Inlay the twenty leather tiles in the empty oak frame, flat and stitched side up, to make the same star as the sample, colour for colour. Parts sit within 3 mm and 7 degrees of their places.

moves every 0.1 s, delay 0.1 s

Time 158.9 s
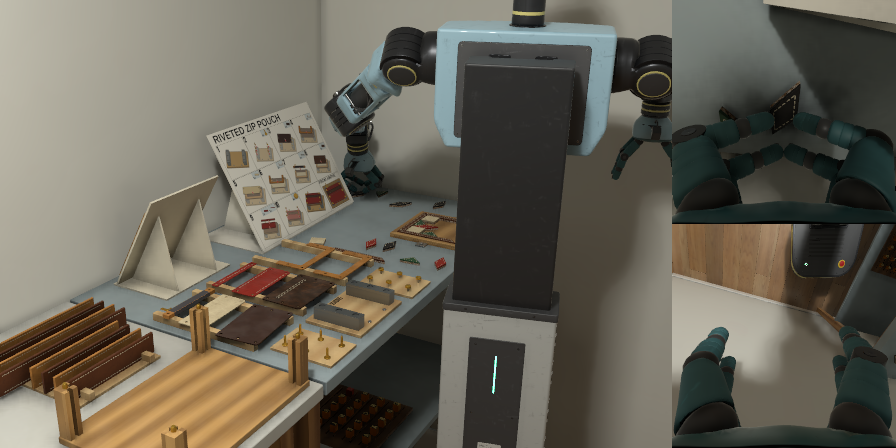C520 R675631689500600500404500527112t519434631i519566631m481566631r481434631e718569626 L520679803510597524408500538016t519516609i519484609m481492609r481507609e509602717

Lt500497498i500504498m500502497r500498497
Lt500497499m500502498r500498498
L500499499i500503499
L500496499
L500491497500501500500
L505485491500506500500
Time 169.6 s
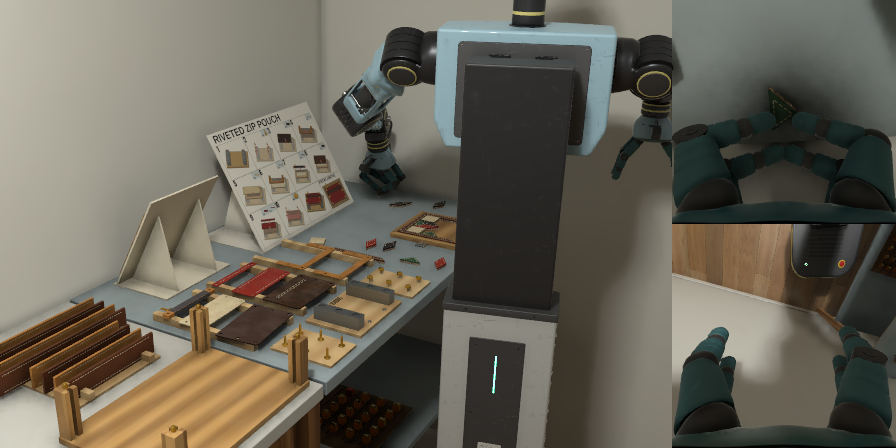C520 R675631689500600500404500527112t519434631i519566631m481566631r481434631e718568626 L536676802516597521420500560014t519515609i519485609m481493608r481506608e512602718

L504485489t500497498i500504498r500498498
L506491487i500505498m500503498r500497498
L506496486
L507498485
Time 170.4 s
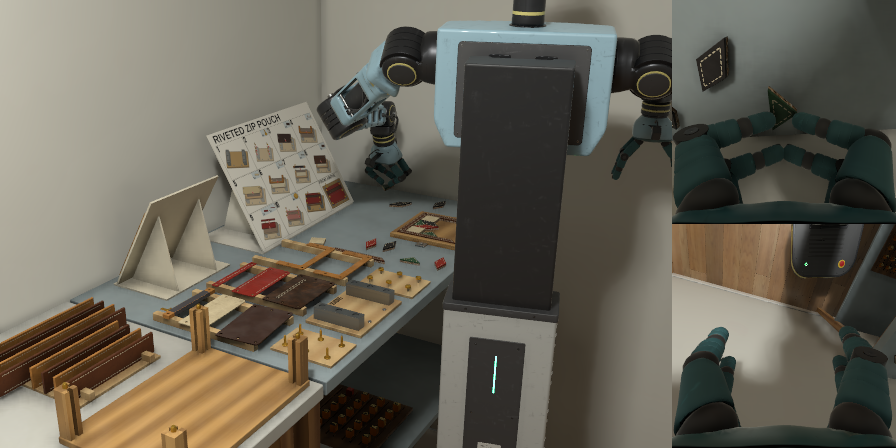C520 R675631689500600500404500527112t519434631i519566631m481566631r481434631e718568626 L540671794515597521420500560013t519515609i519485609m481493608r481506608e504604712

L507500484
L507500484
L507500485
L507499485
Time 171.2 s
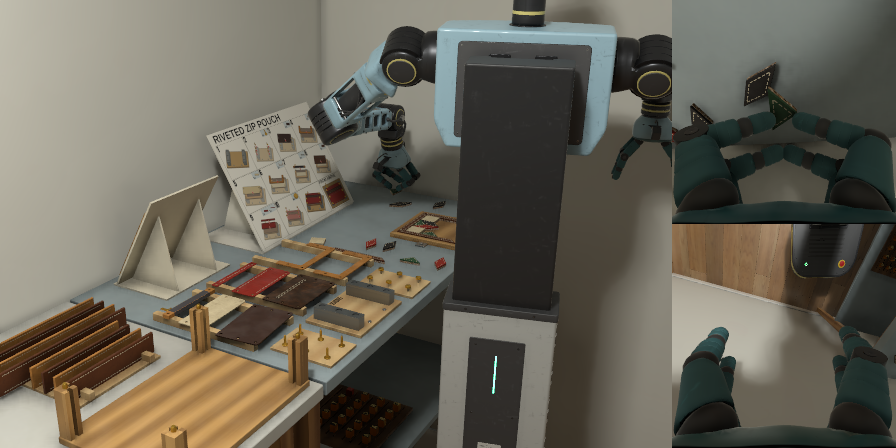C520 R675631689500600500404500527112t519434631i519566631m481566631r481434631e718568626 L545671784516597521420500560013t519515609i519485609m481493608r481506608e499605707

L507500485
L507500484499502500500
L507499484500505500500
L506499485500516500500
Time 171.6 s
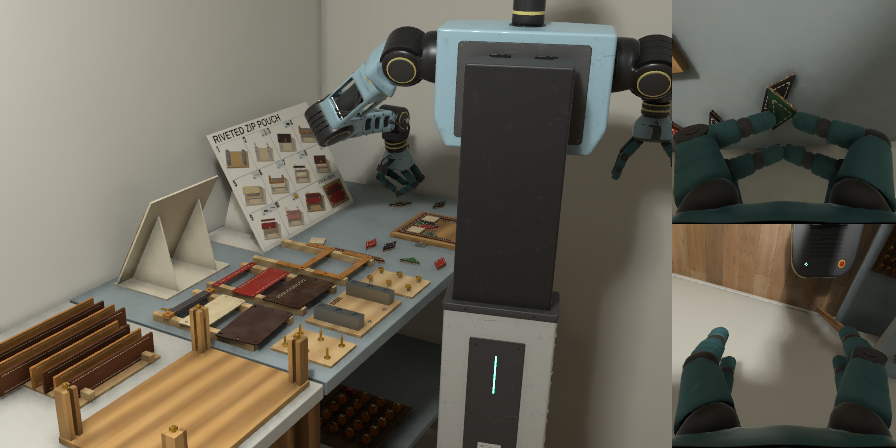C520 R675631689500600500404500527112t519434631i519566631m481566631r481434631e718568626 L547671779516597521421500561013t519515609i519485609m481493608r481506608e497605704

L506500485500528500500
L506500485500539500500
L506500486500545500500i500505497m500503499
L506499486500549500500t500497498i500505496m500503498r500497498
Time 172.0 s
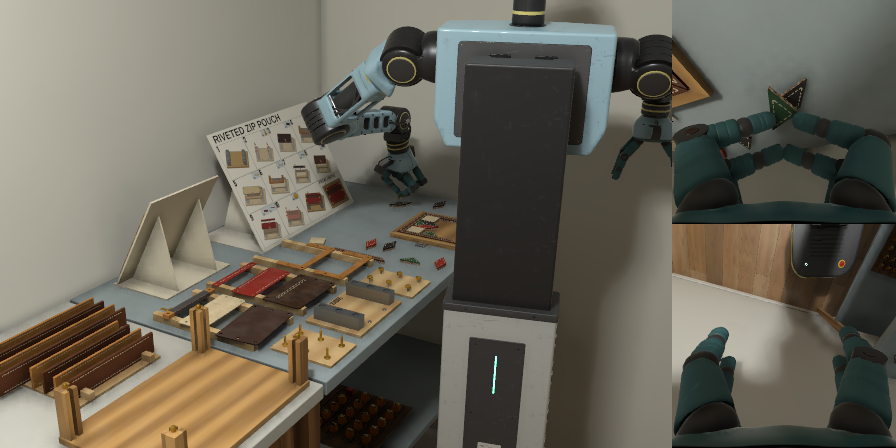C520 R675631689500600500404500527112t519434631i519566631m481566631r481434631e718568626 L550671774520597516439499579013t519515609i519485609m481493608r481506608e495603704

L507499486499550500500i500506496m500504498
L507499486499551500500t500496498i500507495m500504497r500496497
L507500486500550500500m500505497
L507499485500551499500i500508495r500495497
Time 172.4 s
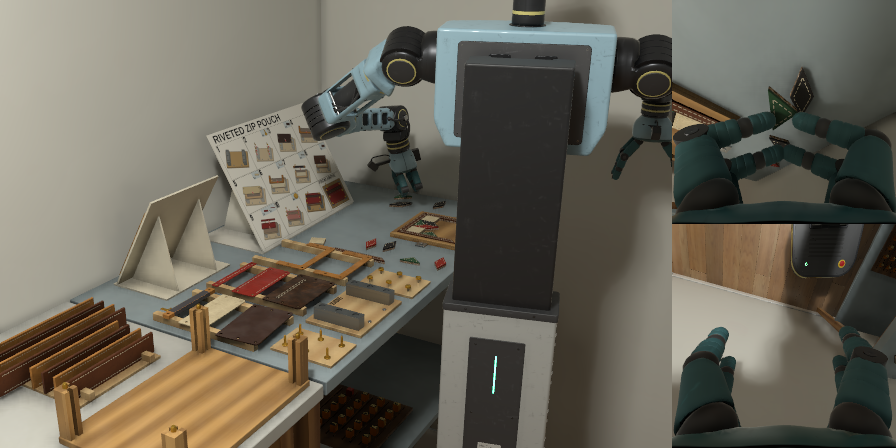C520 R675631689500600500404500527112t519434631i519566631m481566631r481434631e718569626 L552671770525597502492500600013t519515609i519485609m481494608r481506608e496602707

L507499485500551499500t500495497
L507499485500551500500i500507495
L507499486500550500500
L508499486500550500500
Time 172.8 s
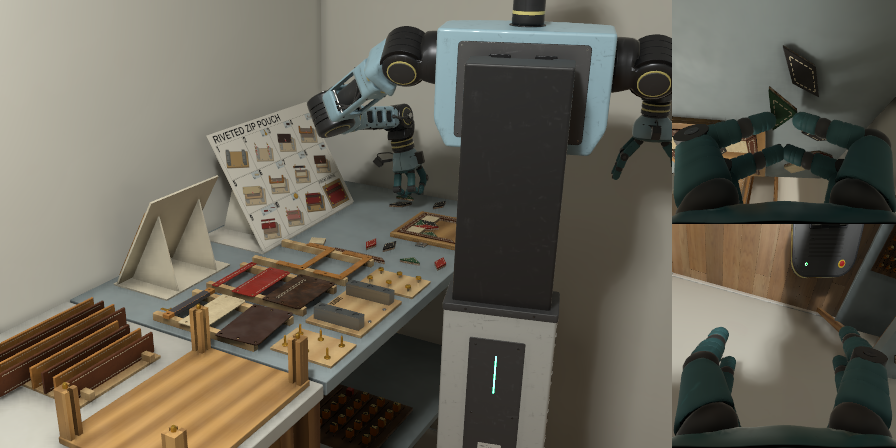C520 R675631689500600500404500527112t519434631i519566631m481566631r481434631e718568626 L554671765523597488550500587013t519515609i519485609m481494608r481506608e499601710

L508499486500550500500
L508499485500551500500
L508499485500551500500
L508500484500551500500
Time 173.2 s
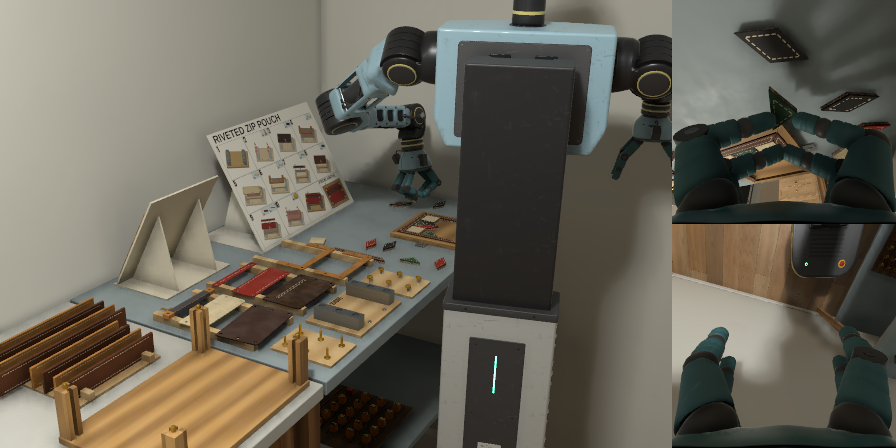C520 R675631689500600500404500527112t519434631i519566631m481566631r481434631e718568626 L557671759510597476593500538013t519515609i519485609m481494608r481506608e504601715

L508500485500550501500
L508500485500550501500
L508499484500550500500
L507499484500550500500
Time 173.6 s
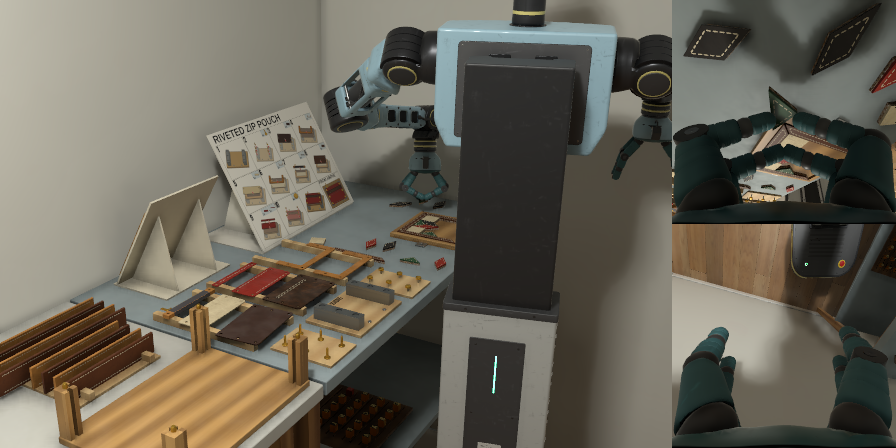C520 R675631689500600500404500527112t519434631i519566631m481566631r481434631e718568626 L559672755497597475599500487013t519515609i519485609m481494608r481506608e507600717

L508499484500550500500e507501503
L508499484500551500500
L508500484499551500500
L507500484499550500500
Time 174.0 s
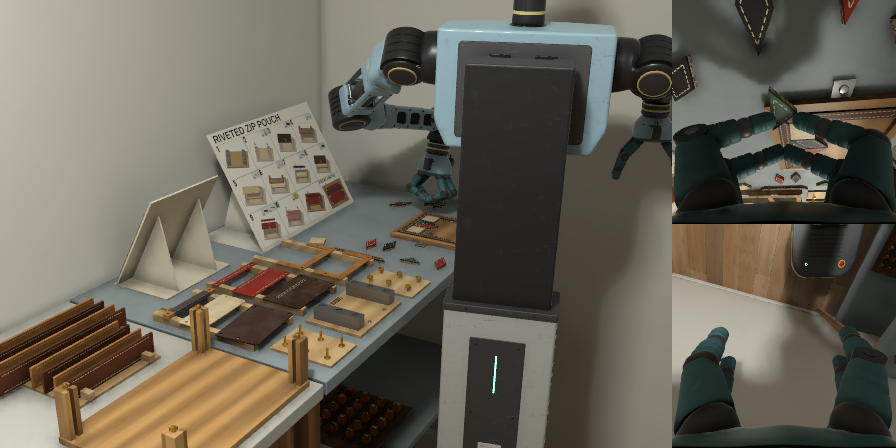C520 R675631689500600500404500527112t519434631i519566631m481566631r481434631e718568626 L562671750483597481575500434013t519515609i519485609m481494608r481506608e509600718

L507500484499550500500
L506499483500550500500
L506499483500550500500
L506500483500549500500
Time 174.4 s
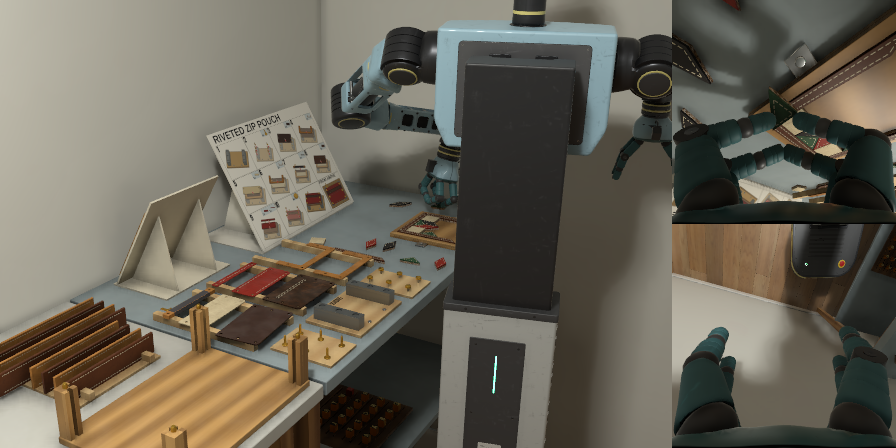C520 R675631689500600500404500527112t519434631i519566631m481566631r481434631e718568626 L564671745475597494525500403013t519515609i519485609m481494608r481506608e509599719

L507500484500547500500
L505504486499541500500
L504507488499534500500
L503508492499524500500
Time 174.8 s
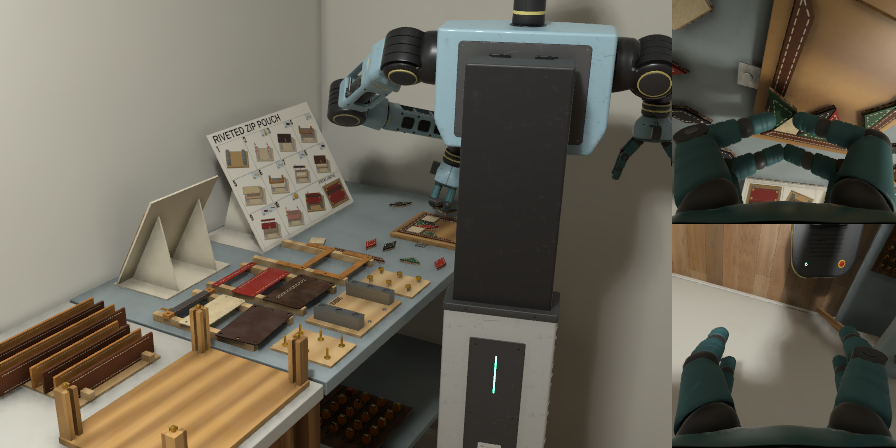C520 R675631689500600500404500527112t519434631i519566631m481566631r481434631e718568626 L566672740476597508470500405013t519515609i519485609m481494608r481506608e508597719

L502507494500516500500
L500504497500509500500
Lt500496498i500505497m500502498r500497498
Lt500498498i500503498m500501499r500499499
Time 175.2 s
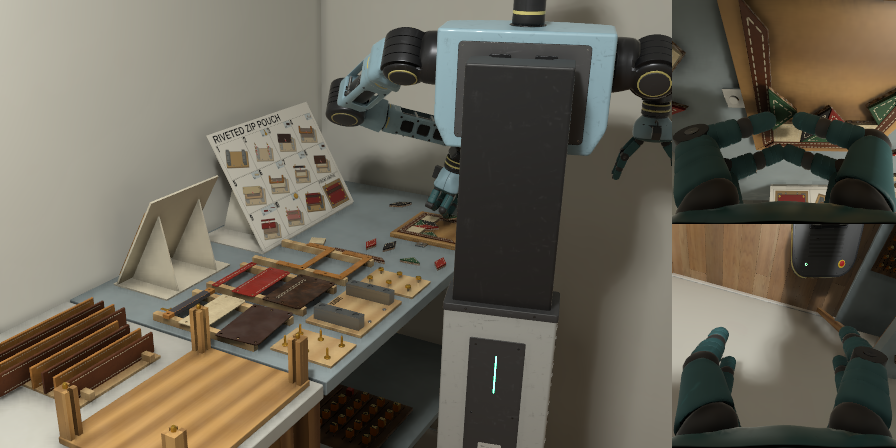C520 R675631689500600500404500527112t519434631i519566631m481566631r481434631e718568626 L567674738478597513449500414013t519515609i519485609m481494608r481506608e508597719

hold
hold
hold
hold
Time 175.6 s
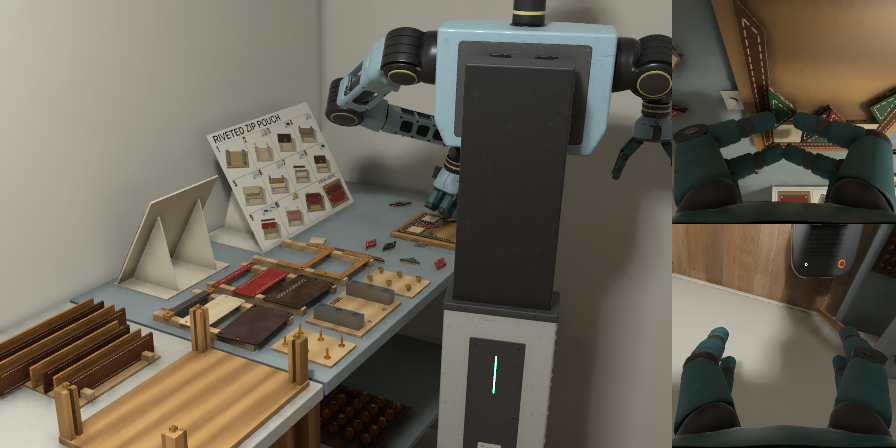C520 R675631689500600500404500527112t519434631i519566631m481566631r481434631e718568626 L567674738478597513447500415014t519515609i519485609m481493608r481506608e508597719

hold
L499500499
L498501500501501500500
hold
L499502500
L499503499
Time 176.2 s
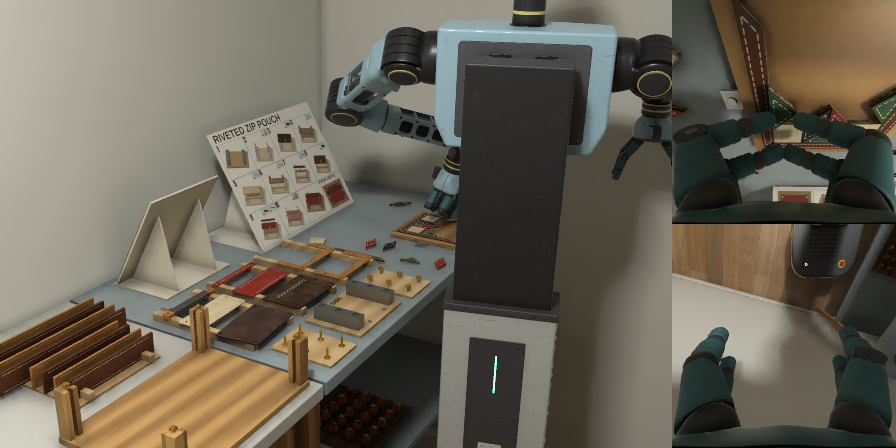C520 R675631689500600500404500527112t519434631i519566631m481566631r481434631e718568626 L567675738478597514447500415014t519515609i519485609m481493608r481506608e507597719

L499504499
L499504500
L500504501
hold
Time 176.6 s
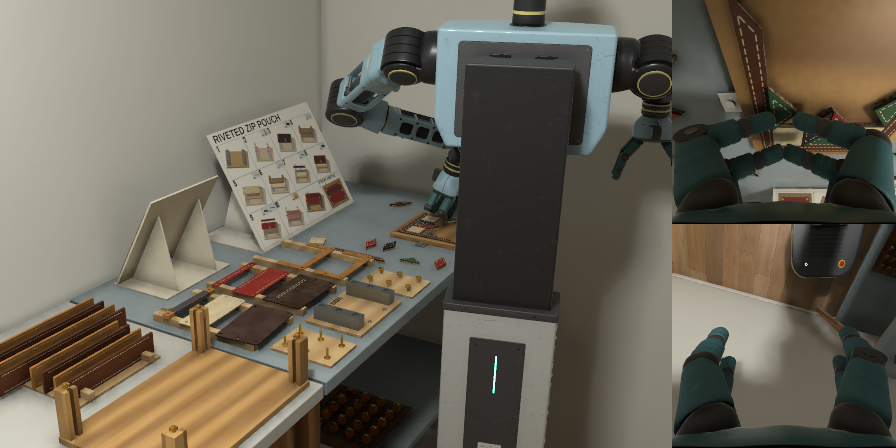C520 R675631689500600500404500527112t519434631i519566631m481566631r481434631e718568626 L567676738478597514447500415014t519515609i519485609m481493608r481506608e508597719

hold
L499500499
L499500499
hold
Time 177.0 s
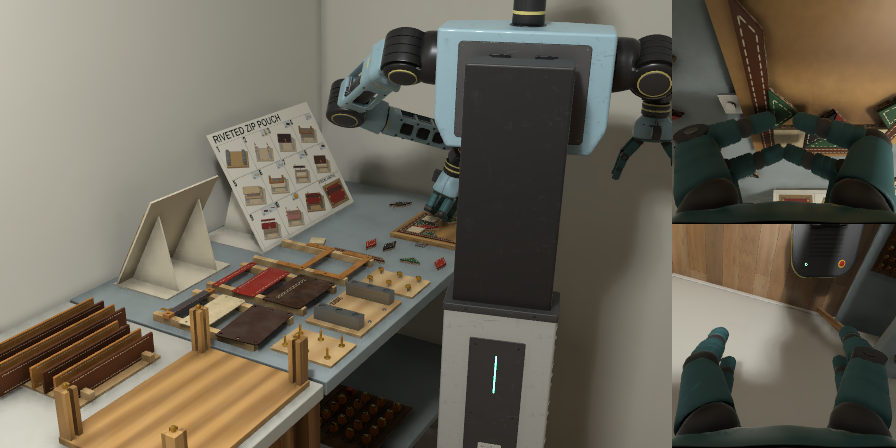C520 R675631689500600500404500527112t519434631i519566631m481566631r481434631e718568626 L567677739478597514447500415014t519515609i519485609m481493608r481506608e508598719

hold
Lt500499500i500502499m500501500r500499500
L499498499t500500501i500501500m500499500r500499500
Lt500502500i500498500m500498500r500502500
L499496500t500505500i500495500m500496500r500505500
L500494500t500510500i500490501m500485500r500516500
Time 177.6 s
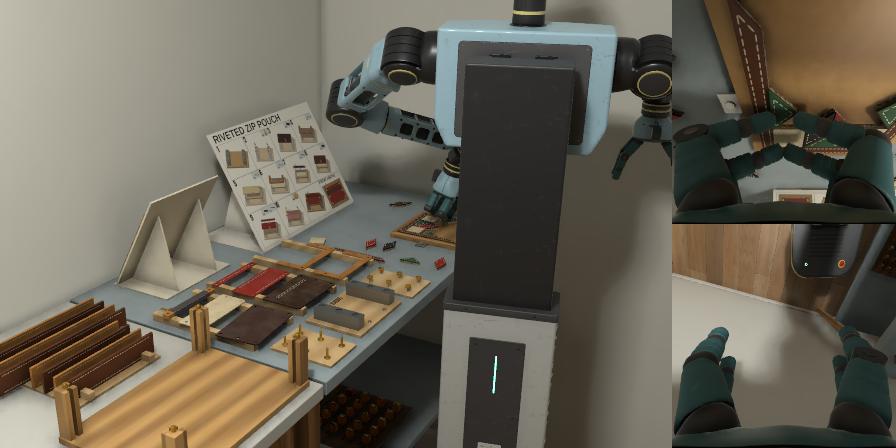C520 R675631689500600500404500527112t519434631i519566631m481566631r481434631e718568626 L567676739478597514447500415015t519516609i519485609m481492609r481507609e508597719

L499491498500499500500t500508500i500492500m500484500r500517500
L493491491499495499500i500494500m500487500
L486491482499489498500m500493500r500507500
L477495469499481497500
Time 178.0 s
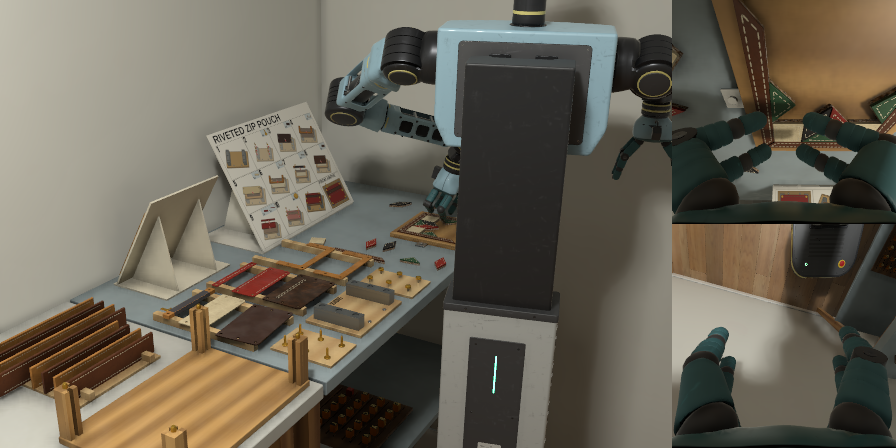C520 R675631689500600500404500527112t519434631i519566631m481566631r481434631e718568626 L566674737478597513449500414032t519525609i519476609m481477609r481523609e505596718

L470497458498474496500
L463499449498468495500
L458500444498465495500
L456500441499463495500
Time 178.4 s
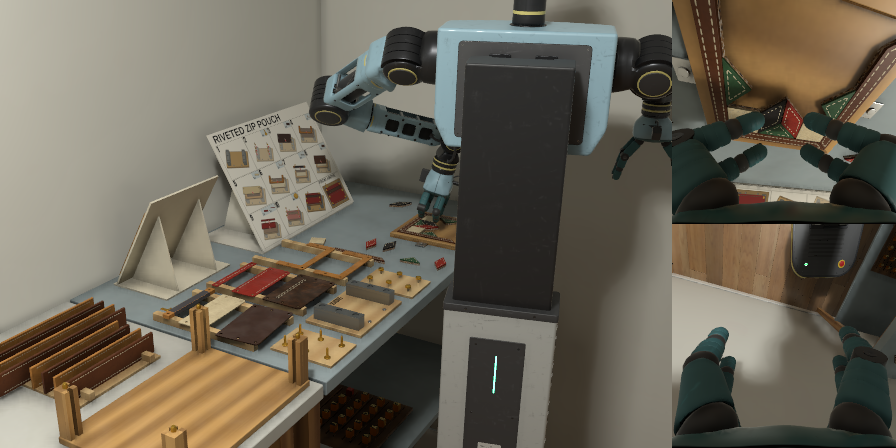C520 R675631689500600500404500527112t519434631i519566631m481566631r481434631e718568626 L558673726480598507473501404033t519525609i519475609m481475609r481524609e496595713

L456500439499462495500
L456500439500462494500
L457500440500463494500
L462501448501468495500
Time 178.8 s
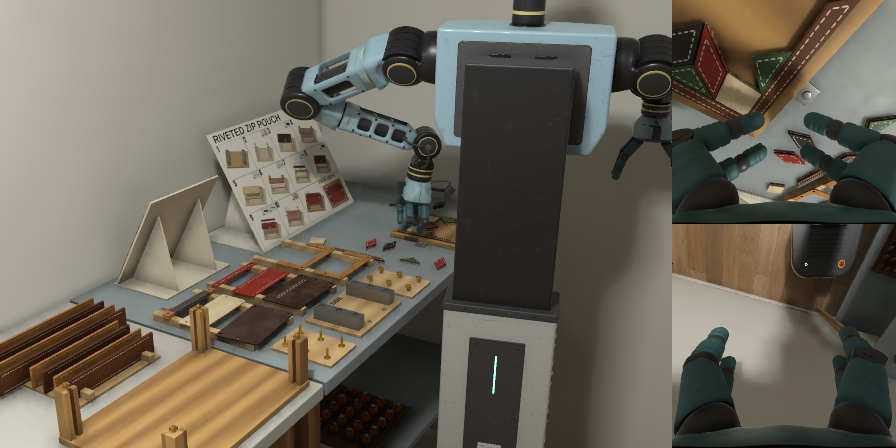C520 R675631689500600500404500527112t519434631i519566631m481566631r481434631e718569626 L541673703487599498521501402033t519525609i519475609m481475609r481524609e478583697

L470502457501474496500
L479503470500482498500
L487504481500489499500
L493503490
